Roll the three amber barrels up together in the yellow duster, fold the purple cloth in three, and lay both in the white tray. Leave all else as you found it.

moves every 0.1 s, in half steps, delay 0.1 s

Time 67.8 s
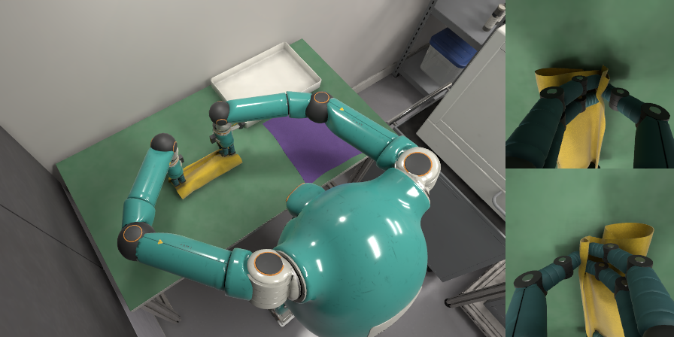C564 R481794412500600500555500417000t500483643i512504644m488495644e555728413 L441794384500600500445500583000t500520643i512507643m488507643e435724310

hold
hold
hold
R496498507t500503499i500502500m500500499 L496498507t500498500i500498501m500499501
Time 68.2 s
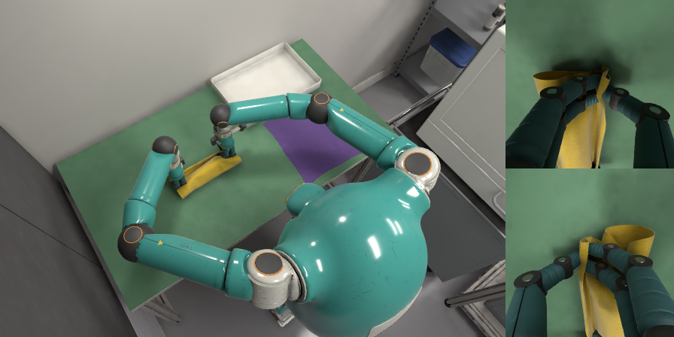C564 R481796411499600500555500417000t500483643i512504644m488495644e555729413 L441795383500600500445500583000t500520643i512507643m488507643e435725310

R491494514t500495501i500512502m500514503 L491494514t500504501i500484503m500484503
R488480520t500485502i500525503m500529503 L488480520t500513502i500467504m500467504
R485466520t500481502i500527502m500532502 L487466521t500516502i500464502m500464502
R490450510i500520501m500528500 L493450513i500472500m500472500
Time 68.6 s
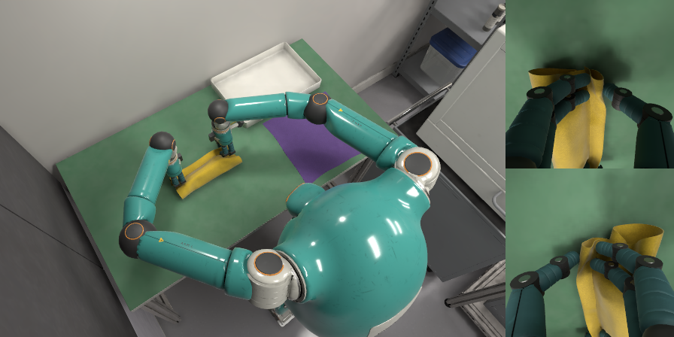C564 R479793415500600500555500417025t500475645i512520646m488513647e554728412 L439792386500600500445500583024t500528645i512486647m488486647e435724312

R501442499 L501444499
R513442490t500497500 L512442489i500493500m500493500
R527450488m500503500 L526448486
R551464493e549480545 L548464492e499476499
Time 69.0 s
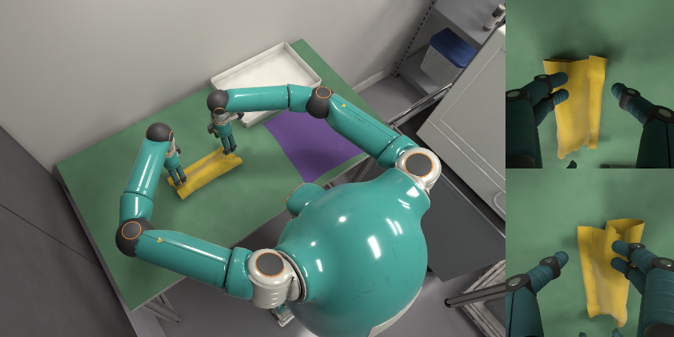C564 R480781414499600500556501417053t500464645i512535647m488534646e554722413 L440781386500600500445500583053t500536645i512466647m488466646e435719311

R578480503e571486557 L571480501
R597494512499502499500 L589492509
R604498516 L595498512
R607502516 L596502510499502499500
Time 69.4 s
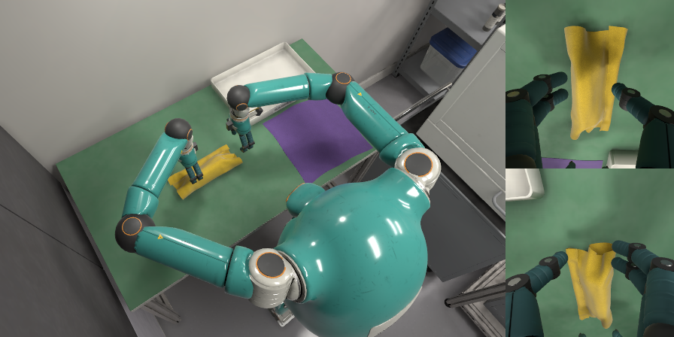C564 R500777416499600501555501416054t500464645i512535647m488535646e574720427 L459777387500600500445500583054t500536646i512465647m488465647e436716315

R607504516 L596500510
R610502516 L597500512
R609502515 L597502512
R607502516499502499500 L597502512
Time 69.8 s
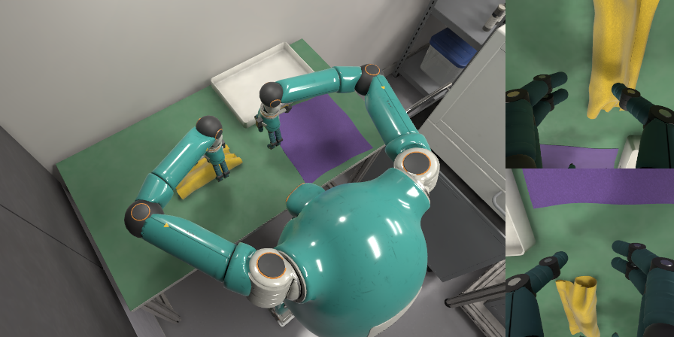C564 R521777418499600501555501416054t500464645i512535647m488535646e591720434 L477777389500600500446500584054t500536646i512465647m488465647e439717322

R607502516e607486511 L597502512500502500500
R607500516 L597500512
R607502516 L597500512
R607500516 L597500512
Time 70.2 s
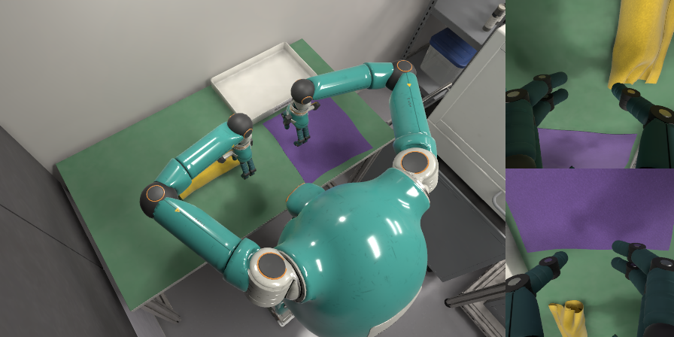C564 R544778422499600501554501416054t500464645i512535647m488535646e614718436 L498777391499600500446500584054t500536645i512465647m488465647e446719334

R607502516499502499500 L597500512
R609502518 L597500512501502499500
R607502516 L596502510
R609500515 L597502512
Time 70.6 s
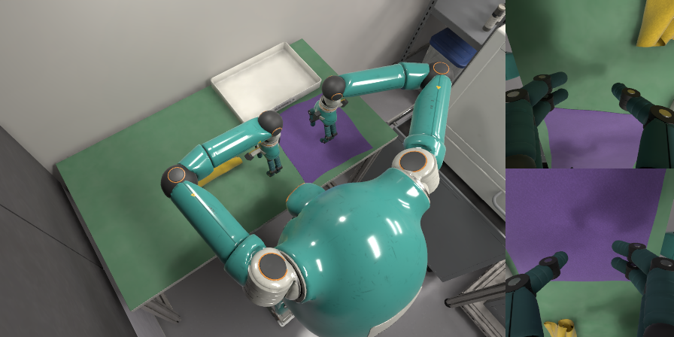C564 R567778425500600500553500415054t500464645i512535647m488535646e639714431 L519778394500600500447500585054t500536646i512465647m488465647e457720347

R610500516 L597500512
R609502518 L596500510
R607502516500502500500 L596502510499502499500
R599506510 L590506507
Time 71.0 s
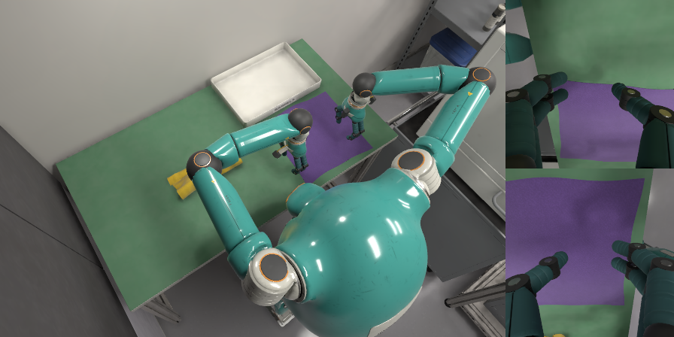C564 R591778429500600500553500415054t500464645i512535647m488535646e660704417 L540778396499600500447500585054t500536646i512465647m488465647e472720358

R589514503 L581514500
R565532493 L560530490
R541544482 L539544480
R522542479 L520542481
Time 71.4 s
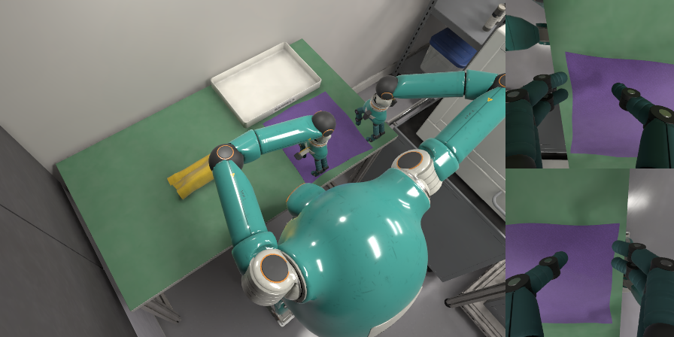C564 R607783428500600500553500415054t500464645i512535647m488535646e670694404 L555783395499600499448500585054t500536646i512465647m488465647e486722364

R512530486 L510530485
R506516492 L504516490
hold
L500500500
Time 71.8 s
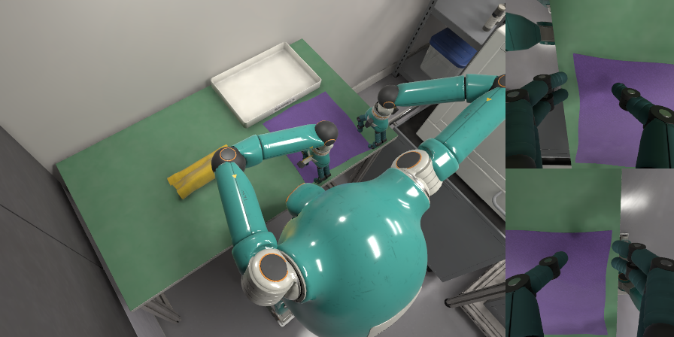C564 R610789425500600500553500415054t500464645i512535647m488535646e671694403 L557788392500600500448500585054t500536646i512465647m488465647e488726364

hold
R500502500
R497508497499500499500 L499506501
R493514493 L497516503499500499500
R492524491496500499500 L496526501497500497500
R490532490 L496532501
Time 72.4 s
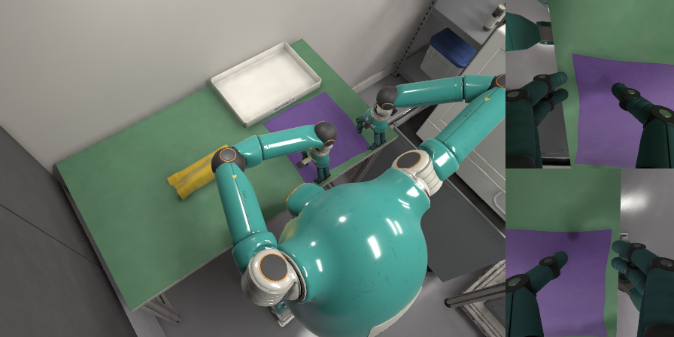C564 R609790425500600500553500415054t500464645i512535647m488535646e670695404 L557790393500600499448501585054t500536646i512465647m488465647e488727364

R493534493499500499500 L497532503499500499500
R499528496 L499526501
R501518499 L500518500
R500510500 L500510500
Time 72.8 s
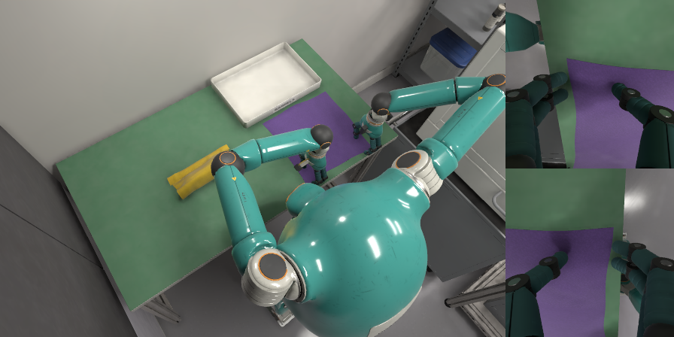C564 R608797423501600498552498415054t500464645i512535647m488535646e669700408 L556796393502600498448502585054t500536646i512465647m488465647e487731363

L500508500
hold
Rt500499501
hold
Rt500503501i500496500m500496500 Lt500496501i500504500m500504500
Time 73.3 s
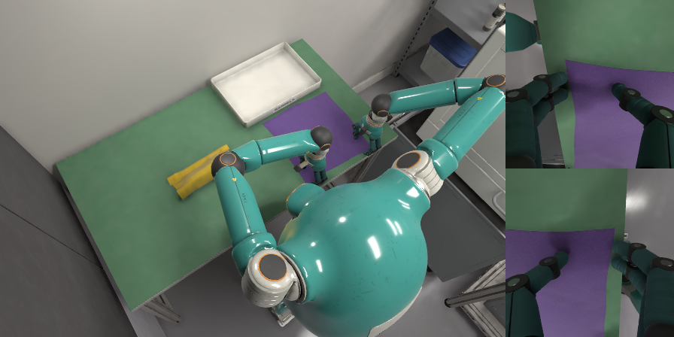C564 R608797423501600499552499415053t500465645i512535647m488535646e669700408 L556797393501600499448501585054t500536645i512465647m488465647e488731363

R500510500t500504501i500495500m500495500 L501508499i500505500m500505500
Rt500505500i500495500m500495500 L501510499t500495500i500505500m500505500
Rt500505500i500495500m500495500 Lt500495500i500505500m500505500
Rt500501500i500495500m500495500 Lt500499500i500505500m500505500
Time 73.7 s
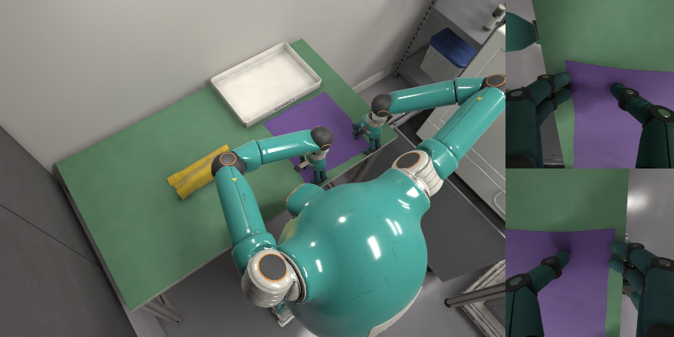C564 R608797424501600500552499415049t500466645i512533647m488531646e669700408 L556797393501600500448501585047t500534645i512469647m488470647e488731363

Rm500495500 L501508499496500499500t500501500i500506500m500505500
Rt500500501m500495500 Li500506500m500505500
Ri500494500m500495500 Li500506499m500505500
Rm500495500 Li500506500m500505500
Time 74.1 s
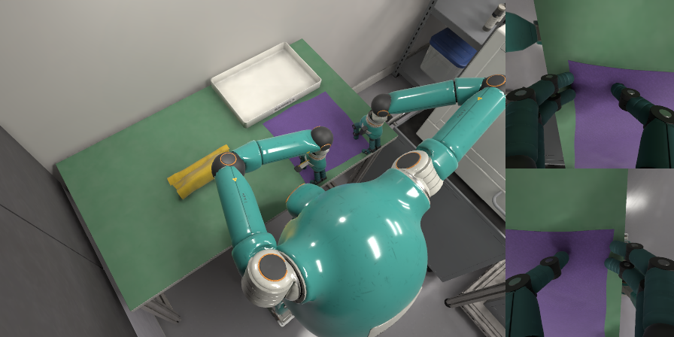C564 R608797423501600499552499415046t500465645i512532647m488525647e669700408 L557797393501600499448501585044t500535645i512473647m488475647e488731364

R501512499i500494500m500495500 Lt500500501i500506500m500505500
Ri500494500m500495500 Li500505500m500505500
Rm500495500 Li500506500m500505500
Ri500494500m500495500 Li500506499m500505500
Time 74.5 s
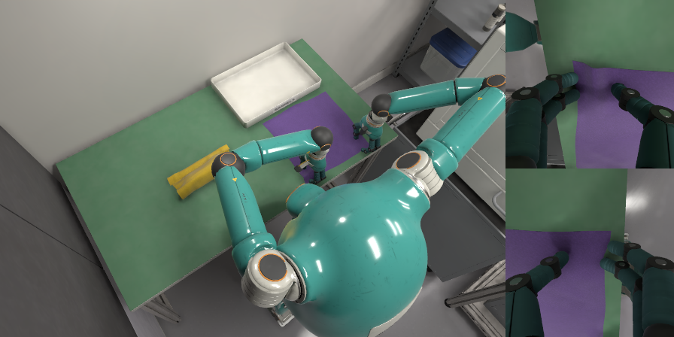C564 R608797423501600500552499415042t500465646i512529647m488519647e669700408 L557797393501600499448501585037t500535645i512480647m488482647e488731363

Rm500495500 Li500506500m500505500
Ri500493499m500495500 Li500506500m500505500
Rt500501500m500495500 Li500505500m500505500
Rm500495500 Li500506500m500505500
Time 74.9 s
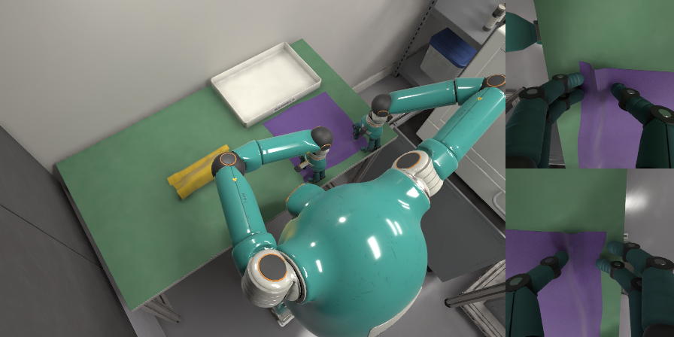C564 R608797423501600499552499415039t500465646i512528647m488514647e669700408 L557797393501600499448501585032t500535645i512485647m488487647e488731364

Ri500494500m500495500 Li500506500m500506500
Ri500495500m500495500 Li500506500m500506500
Ri500495500m500494500 Li500507499m500506500
Rt500501500i500495500 L499510501i500507499m500506500
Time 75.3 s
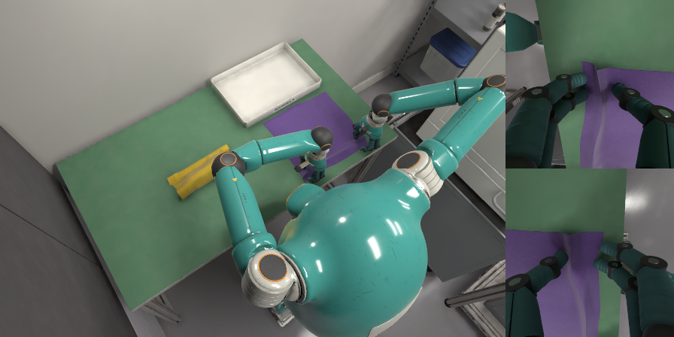C564 R608797423501600499552499415035t500464646i512520647m488512647e669700408 L557797393501600499448502585028t500536646i512489648m488493647e488731364

Rt500501500i500495500m500494500 Li500508499m500506500
Rt500501500i500495500m500493499 Li500507499
Rt500501500i500495500 Li500506500m500504499
Rt500501500i500495500m500493499 Lt500496499i500502499m500504498
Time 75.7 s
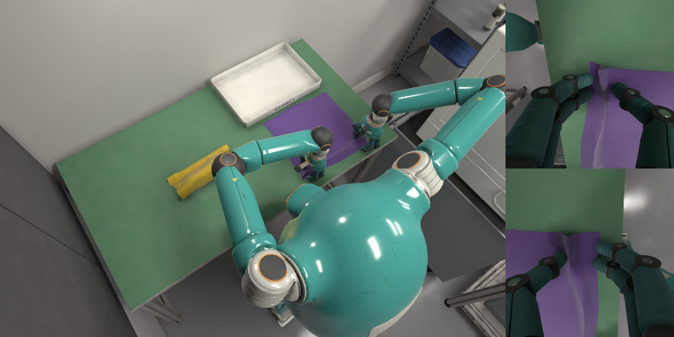C564 R608797423501600499552498415032t500463646i512514647m488510647e669700408 L557797393501600499448502585023t500536646i512496647m488497648e488731363

Rt500501500i500495500 Lt500491498i500504497m500507496
Ri500495500m500493499 Lt500487498i500506496m500509496
Ri500495500
Ri500494500m500497499
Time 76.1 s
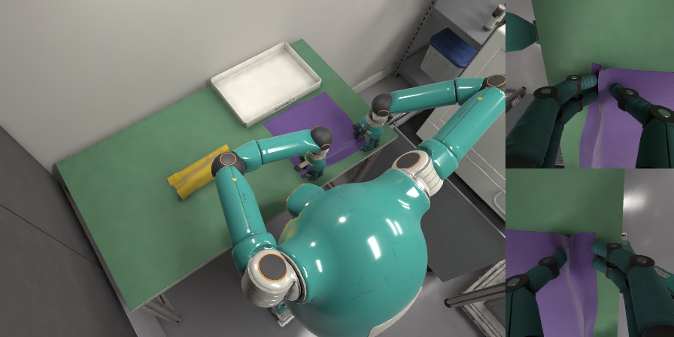C564 R608797423501600498552498415030t500463646i512509647m488510648e669700408 L556797393501600499448501585012t500532645i512502644m488504644e488731363

Ri500494500 Lt500491498i500503499m500503499
Ri500494500 Lt500491498
Rt500502500i500498499m500496499 Li500503500
Rt500507499i500495497m500493497
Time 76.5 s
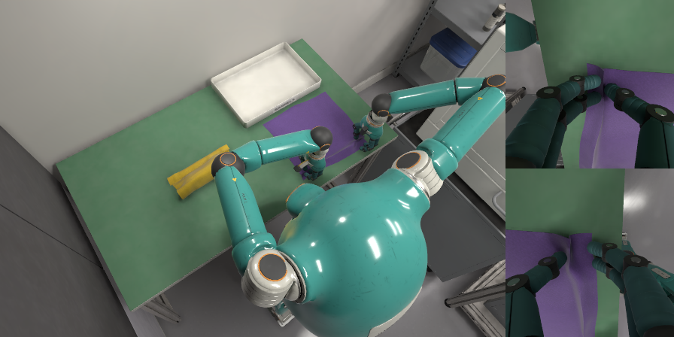C564 R608797423501600498552498415027t500463645i512505647m488509647e669700408 L556797393501600499448501585003t500526643i512505643m488508643e488731363

Rt500511498i500492496m500492496 Lt500494499i500502500
Rt500512498i500490496m500492497
Li500502500
R503508494t500509499i500496498m500496499
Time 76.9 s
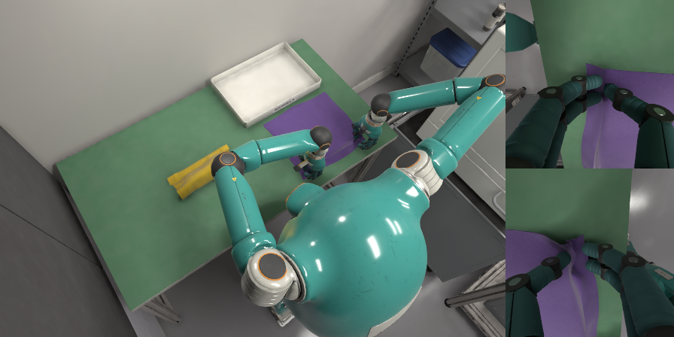C564 R607797424500600500553500415014t500468644i512498644m488501644e669700408 L556797393501600499447502585001t500525643i512506643m488508643e488731363

R504506493i500497499 L503504497
Rt500509499m500498500 Li500501499
Ri500498500m500498500
Rt500508499i500498500m500498500
Rt500508499i500498500m500497499
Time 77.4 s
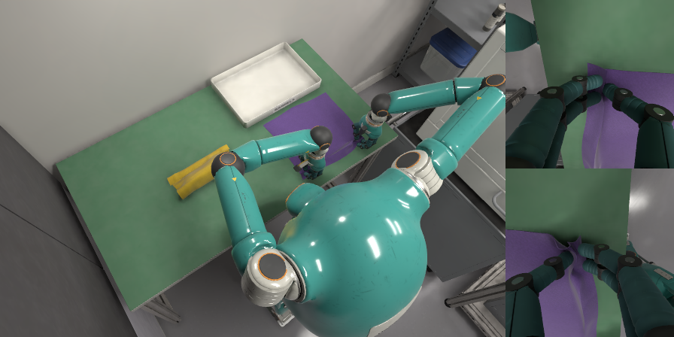C564 R607797424500600500553499415006t500472644i512494643m488497643e669700408 L556797393501600499447502585000t500524643i512507643m488508643e488731363

Ri500498500
Rt500508499 L503502497
R504506496m500497500
R504504496
Rt500509498m500497499
Rm500497499
Rt500508498
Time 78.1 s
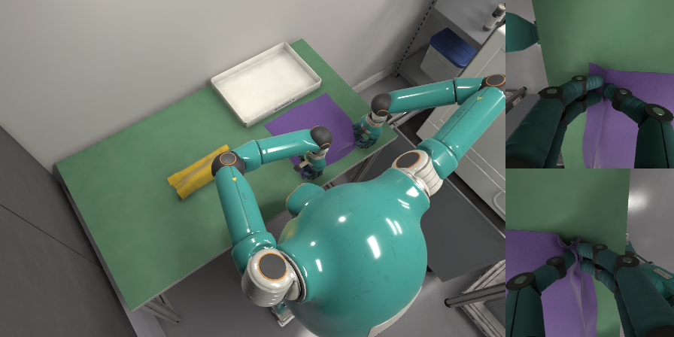C564 R607797424501600499553499415002t500474644i512493643m488494643e669700408 L556797393501600498448502585000t500524643i512507643m488507643e488731363

Lt500495500
R503502497 L503498497
R503496497 L501492496t500495499
R503486497 L501484499501500501500t500495498
R501474499501500501500t500507498 L499472501
R501468499 L500468500501500501500t500495499
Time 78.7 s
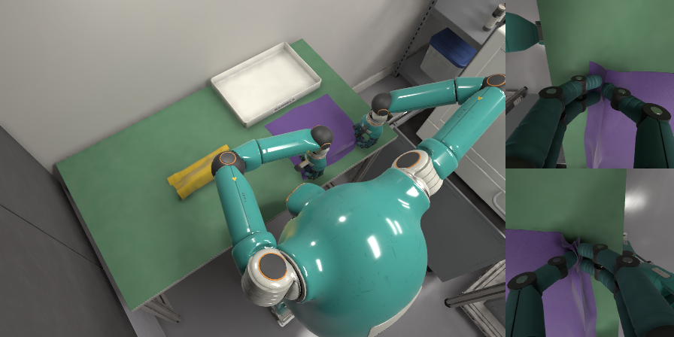C564 R608796423501600498552498415001t500476644i512494644m488494644e669699407 L557796393501600499448502585000t500522644i512506644m488507643e488730364

R501472499501500501500 L499474499501500501500
R500482500 L500482500501500501500
R500492500
hold
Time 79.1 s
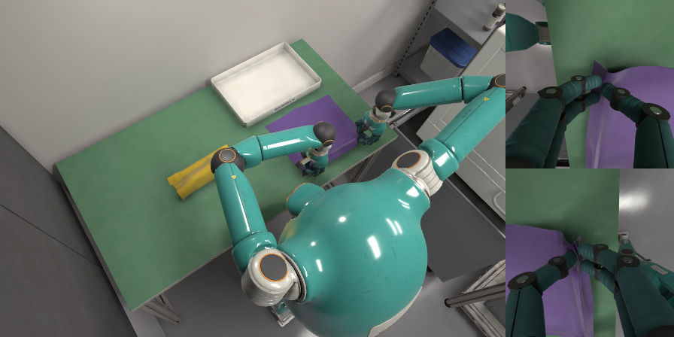C564 R608790423500600500553500415001t500477644i512494644m488494644e670695404 L557790393500600500448500585000t500522644i512506644m488506644e487727364

hold
hold
R497486506503500500500 L497486503501500501500
R494468508506500503500 L494468508504500501500
R491446514507500504500 L490446515507500504500
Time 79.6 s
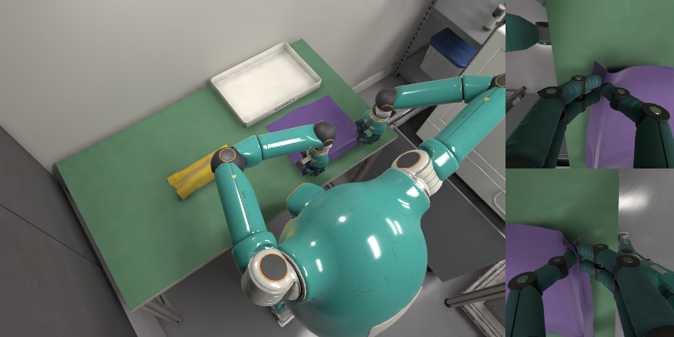C564 R608789424500600500553501415001t500477644i512494644m488494644e671695404 L556788393499600500448499585000t500522644i512506644m488506644e487726364

R488430520508500506500 L487430518508500506500
R487420524510500507500 L485422522510500507500
R485418522510500507500 L484420524511500506500
R483420522511502506500e510488479 L484420524511500506500
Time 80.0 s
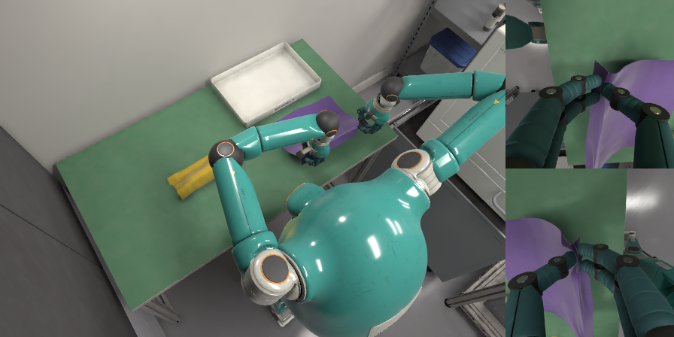C564 R605775427495600507553508415001t500477644i512494644m488494644e672689398 L554774397496600507448492585000t500522644i512506644m488506644e487716365

R480422519511500506500e506494486 L478422521510500507500
R466428513510500507500e500502503 L466428513510498507500
R449436507508500506500 L450436503510498507500
R432440502508498506500 L436442497510498507500
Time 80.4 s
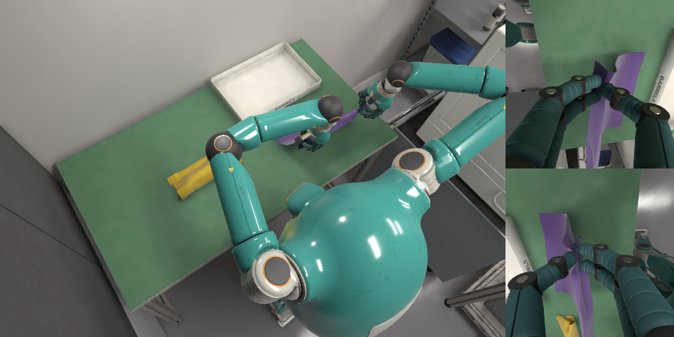C564 R600758432490598515552518416001t500477644i512494644m488494644e674687395 L549757401491599515448483584000t500522644i512506644m488506644e485705363

R422446497508498506500 L428446494510498507500
R421448496510498507500 L425448491510498507500
R421448496510498507500 L425448491510498507500
R421448496508498506500 L425448491508498506500e449454455
